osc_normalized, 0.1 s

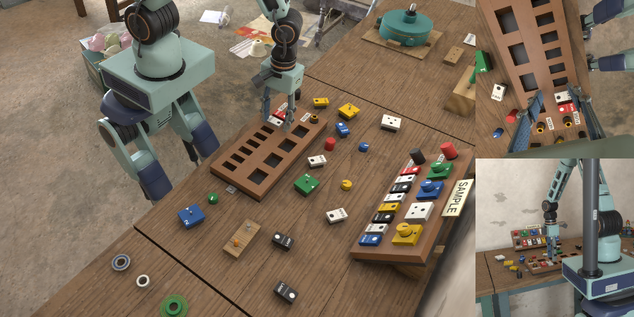R 376 104 72, 0 0 -100, -100 -2 0, 60. Base. Camera 770 -602 777, -41 54 -74, 79 61 2

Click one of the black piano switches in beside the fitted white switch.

[0.096, -0.128, 0.006, -0.003, 0.004, 0.013, 0.13, 0.000, 0.000, 0.000]
